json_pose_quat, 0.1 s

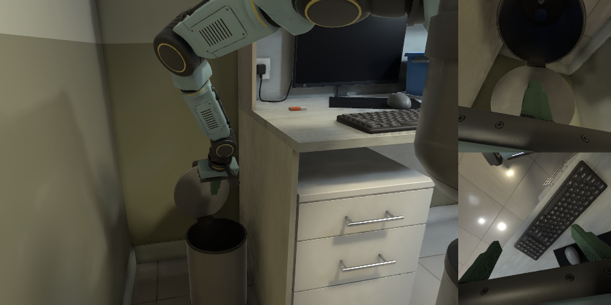R 456 4 969, 0 0 -100, 0 100 0, 110. L 362 619 448, 30 34 -89, -71 70 3, 0. Camera -392 173 871, 84 43 -32, 45 -89 -2
{"right": {"position": [0.456, 0.004, 0.969], "rotation": [0.000, 0.000, -1.000, 0.000], "gripper": 0.110}, "left": {"position": [0.362, 0.619, 0.448], "rotation": [0.208, -0.373, 0.898, 0.102], "gripper": 0.000}}

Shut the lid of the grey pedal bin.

{"right": {"position": [0.456, 0.004, 0.970]}, "left": {"position": [0.373, 0.633, 0.498], "rotation": [0.200, -0.404, 0.888, 0.093]}}
